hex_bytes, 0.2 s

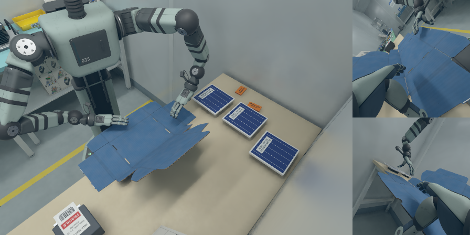R -274 904 729, 56 78 29, 83 -51 -23, 81, tips 13 -31 89, 17 110 90, 3 111 90, -11 111 88. L 39 852 780, 0 100 -1, 62 1 79, 81, tips 13 31 89, 17 -110 90, 3 -110 91, -11 -111 88. Base. Camera 1710, 1 76 65, 100 -2 0

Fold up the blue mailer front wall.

86066581C74871C61300080080080080080080080080080080080080084E60E87F7E9801864000800800800800800800800800800800800800800800800
